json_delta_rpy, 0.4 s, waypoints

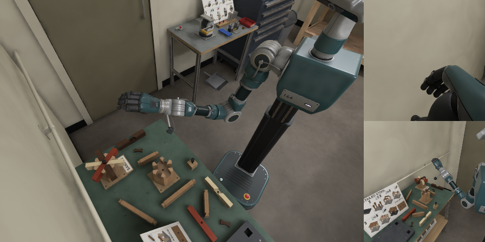R 516 -530 375, 52 -83 -18, 49 12 86, 49, tips 15 15 124, 21 79 125, 4 79 125, -12 79 122, -28 81 109. Camera 814 -43 978, -51 -35 -79, -59 80 3

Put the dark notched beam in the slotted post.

{"arm": {"position": {"x": -17.7, "y": -33.3, "z": -62.5}, "rotation": {"roll": 23.7, "pitch": -4.4, "yaw": -4.8}, "thumb": {"thumb_x": 0.1, "thumb_y": -0.3, "thumb_z": 0.0}, "index": {"index_x": 0.0, "index_y": -0.4, "index_z": 0.1}, "middle": {"middle_x": 0.0, "middle_y": -0.5, "middle_z": -0.5}, "ring": {"ring_x": 0.0, "ring_y": -0.2, "ring_z": 0.0}, "little": {"little_x": 0.0, "little_y": -0.1, "little_z": 0.0}}}
